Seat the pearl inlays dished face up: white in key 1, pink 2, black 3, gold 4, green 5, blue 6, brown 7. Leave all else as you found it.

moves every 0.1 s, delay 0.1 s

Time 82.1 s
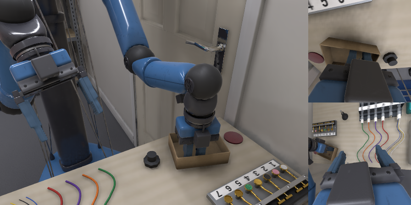C531 R463562335545579459421513440094e401579392 L525609359500600504401500486021e489565427

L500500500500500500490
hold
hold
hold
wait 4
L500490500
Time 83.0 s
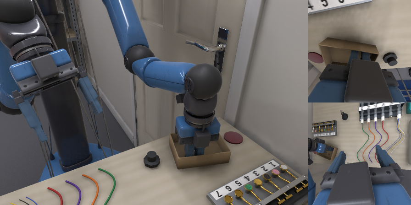C531 R463562335545579459421513440094e401579392 L525609359500600503401500486014e489565427

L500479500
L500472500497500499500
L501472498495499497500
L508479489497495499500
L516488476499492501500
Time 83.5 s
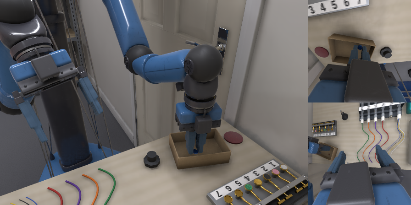C531 R463562334545579459421513440094e401579392 L525599359502600499401502485014e489565427

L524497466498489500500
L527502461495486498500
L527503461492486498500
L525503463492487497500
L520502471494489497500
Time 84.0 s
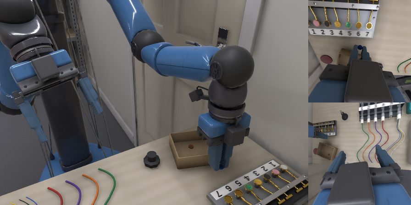C531 R463562334544579459421513440094e401579392 L537597341503600493407501464014e497548415

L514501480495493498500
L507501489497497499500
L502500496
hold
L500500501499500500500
